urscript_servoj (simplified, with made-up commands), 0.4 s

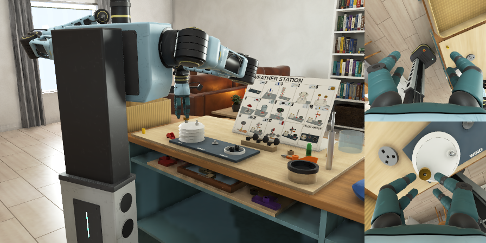R joints 71 22 -81 104 -107 96 43, 406 -20 994, 0 0 -100, -81 -59 0, 33, tips 18 -25 131, 19 25 131, -19 24 131, -19 -24 131. L joints 98 84 -73 119 -77 111 -5, 369 356 1187, 0 0 -100, 73 -68 0, 94, tips 19 55 131, 19 -55 131, -19 -55 131, -19 55 131. Torso joints 788. Base. Camera -804 -668 1292, 86 46 -23, 47 -88 -2
right: servoj([1.2325, 0.3920, -1.4092, 1.8183, -1.8704, 1.6690, 0.7569])
right: rq_move(179)
right: set_thumb([0.018, -0.025, 0.131])
right: set_index([0.019, 0.025, 0.131])
right: set_middle([-0.019, 0.024, 0.131])
right: set_ring([-0.019, -0.024, 0.131])
left: servoj([1.7150, 1.4576, -1.2795, 2.0711, -1.3391, 1.9354, -0.0872])
left: rq_move(40)
left: set_thumb([0.019, 0.055, 0.131])
left: set_index([0.019, -0.055, 0.131])
left: set_middle([-0.019, -0.055, 0.131])
left: set_ring([-0.019, 0.055, 0.131])
set_torso([0.788])
set_base([0.000, 0.000, 0.0000])

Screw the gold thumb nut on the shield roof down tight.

right: servoj([1.3034, 0.4687, -1.4871, 1.8904, -1.8122, 1.6068, -0.3294])
right: rq_move(180)
right: set_thumb([0.018, -0.024, 0.131])
right: set_middle([-0.019, 0.023, 0.130])
left: rq_move(39)
left: set_thumb([0.019, 0.056, 0.131])
left: set_index([0.019, -0.055, 0.130])
set_base([0.000, 0.000, 0.0004])
